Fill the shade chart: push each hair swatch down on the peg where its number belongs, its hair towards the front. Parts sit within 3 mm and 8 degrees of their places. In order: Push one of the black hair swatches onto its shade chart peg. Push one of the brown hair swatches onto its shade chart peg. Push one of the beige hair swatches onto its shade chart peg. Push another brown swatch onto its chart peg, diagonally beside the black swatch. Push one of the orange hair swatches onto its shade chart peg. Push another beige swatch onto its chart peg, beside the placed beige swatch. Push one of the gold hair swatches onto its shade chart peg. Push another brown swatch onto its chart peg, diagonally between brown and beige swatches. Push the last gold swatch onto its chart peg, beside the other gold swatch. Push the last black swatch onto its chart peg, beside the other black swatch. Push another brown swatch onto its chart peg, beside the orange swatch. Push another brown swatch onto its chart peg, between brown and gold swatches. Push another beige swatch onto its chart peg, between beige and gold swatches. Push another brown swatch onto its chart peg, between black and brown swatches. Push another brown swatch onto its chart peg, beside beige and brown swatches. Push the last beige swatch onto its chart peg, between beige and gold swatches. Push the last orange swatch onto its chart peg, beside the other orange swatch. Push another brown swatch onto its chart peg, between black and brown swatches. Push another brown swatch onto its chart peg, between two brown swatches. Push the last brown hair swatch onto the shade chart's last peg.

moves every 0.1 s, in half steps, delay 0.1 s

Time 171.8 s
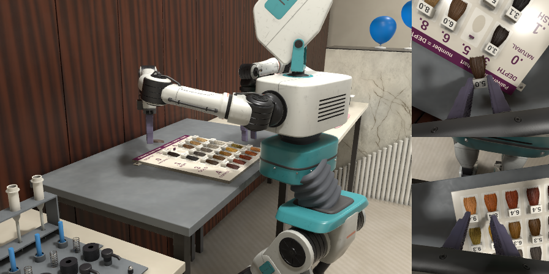C517 R544615634504600494427499432043e591547695 L447617627499600500511500401030e461552553

R564468598505526502500e623490525 L581516518499566498500
R564468598504526501500 L564516514499552498500
R562468599504526501500 L542514511499536498500
R561470595506526500500 L524510507500520500500
R554474583506522500500 L511504502502508499500
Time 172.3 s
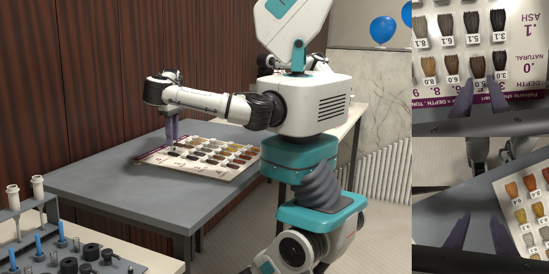C517 R562606661500600497412499452043e626548702 L466621632500600500455500411030e462553557

R542478566504518499500 L504502501
R527484546502512499500
R516490528502508499500
R509496514e509492495
Re501492497
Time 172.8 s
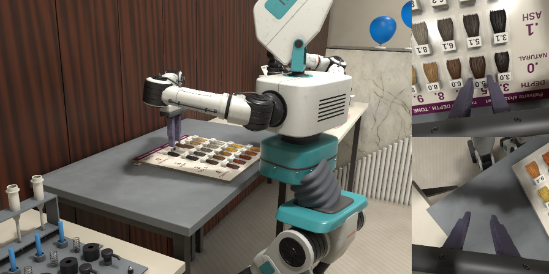C517 R572601677499600499406499466043e642551700 L468621632500600500452501412030e461554557

hold
hold
L500506500
L498512501
L498516501
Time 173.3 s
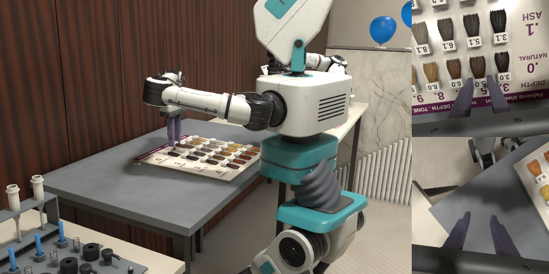C517 R572601678500600500406500467043e643550699 L468622632500600500452500412030e461554557

L501516502
L500516500
L500518500
L500526500
L500530500498500501500
